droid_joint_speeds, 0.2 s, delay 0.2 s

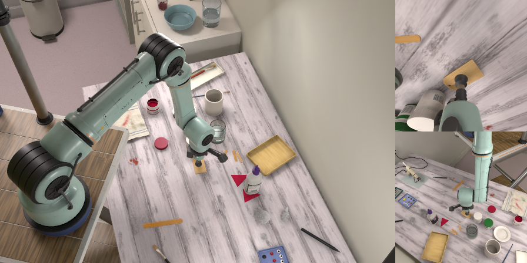R joints -60 73 -1 99 7 8 53, 566 327 2, 0 0 -100, 0 -100 0, 0. Camera 718 -503 1403, -11 57 -82, 98 21 2

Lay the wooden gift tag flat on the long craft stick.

[0.02, -0.19, 0.00, 0.24, 0.03, -0.04, -0.05, 1.00]
